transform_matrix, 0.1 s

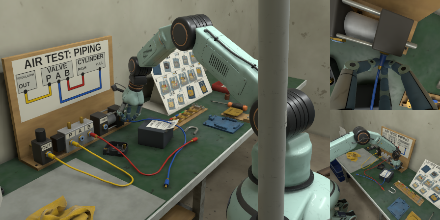R 652 -187 56, 26 1 -97, -21 -97 -7, 4, tips 0 -21 144, 4 1 147, -5 1 146. Base. Camera -247 815 676, 53 -75 -40, -81 -58 2
matrix: 0.941 -0.213 0.261 0.652 -0.224 -0.974 0.012 -0.187 0.252 -0.070 -0.965 0.056; gripper: 0.004; thumb: 0.000 -0.021 0.144; index: 0.004 0.001 0.147; middle: -0.005 0.001 0.146
base: 0.000 0.000 0.000

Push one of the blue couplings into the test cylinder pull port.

matrix: 0.935 -0.221 0.277 0.663 -0.231 -0.973 0.007 -0.188 0.268 -0.070 -0.961 0.056; gripper: 0.056; thumb: 0.000 0.015 0.118; index: -0.040 -0.023 0.085; middle: 0.040 -0.023 0.085
